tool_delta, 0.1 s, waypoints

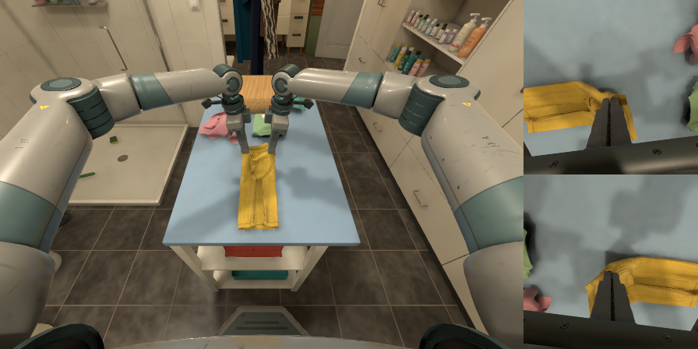R 36 518 552, -13 99 -1, 0 -1 -100, 2. L -61 517 552, 14 99 -2, 0 2 100, 2. Base. Head 0 50. Camera 635, 0 77 64, 100 0 0

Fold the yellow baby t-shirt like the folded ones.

R497528476493500502498 L497472477506500500498 B500500499 E499500
